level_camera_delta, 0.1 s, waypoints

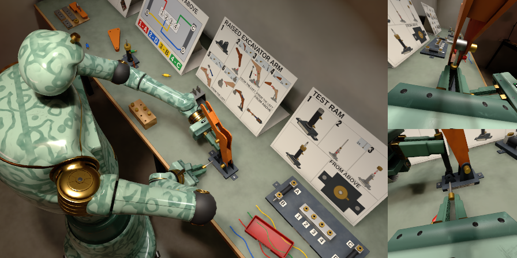R 28 1238 618, 69 50 53, 61 0 -79, 13. L 96 1158 674, 60 18 -78, -79 0 -61, 14. Base. Camera 1267, 0 84 54, 100 0 0

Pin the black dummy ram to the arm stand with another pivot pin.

R500500500500500500487 L497503504495499496486 B500500500
